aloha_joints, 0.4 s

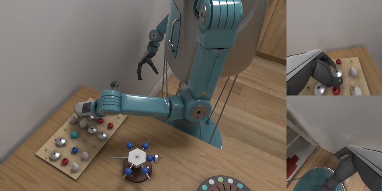R joints -19 26 -16 72 82 -28 4, 195 -227 562, -16 77 -61, 78 -28 -56, 96, tips 15 -12 123, 21 106 124, 4 106 125. L joints 9 12 2 102 36 -70 -2, 471 209 790, -6 -37 -93, -99 14 0, 25, tips 15 -19 125, 15 -74 125, 6 -44 74. Torso joints 317. Base. Camera 333 858 1598, -7 -67 -74, -99 10 0
[0.161, 0.211, 0.042, 1.778, 0.634, -1.214, -0.030, 0.26, 0.015, -0.019, 0.125, 0.015, -0.074, 0.125, 0.006, -0.044, 0.074, -0.325, 0.461, -0.271, 1.255, 1.431, -0.493, 0.062, 1.00, 0.015, -0.012, 0.123, 0.021, 0.106, 0.124, 0.004, 0.106, 0.125, 0.317, 0.000, 0.000, 0.000]

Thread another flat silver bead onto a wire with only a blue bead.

[0.156, 0.226, 0.022, 1.760, 0.642, -1.182, -0.024, 0.25, 0.015, -0.019, 0.125, 0.015, -0.074, 0.126, 0.006, -0.044, 0.074, -0.324, 0.461, -0.271, 1.254, 1.431, -0.493, 0.061, 1.00, 0.015, -0.012, 0.123, 0.021, 0.106, 0.124, 0.004, 0.106, 0.125, 0.317, 0.000, 0.000, 0.000]
